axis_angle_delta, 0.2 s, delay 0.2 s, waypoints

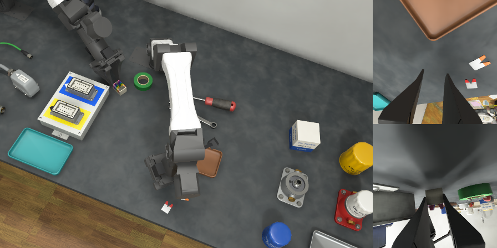R 205 202 23, 30 68 -67, -92 40 -1, 26. L 428 493 59, 4 -30 -95, 70 69 -19, 35. Camera 770 551 998, -46 -7 -88, -35 93 11

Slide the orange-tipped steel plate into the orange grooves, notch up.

right position: 0.0 -0.1 0.1; gripper: 1.6
left position: 4.4 5.4 -1.0; rotation: 0.23 -0.32 -0.92 31.0
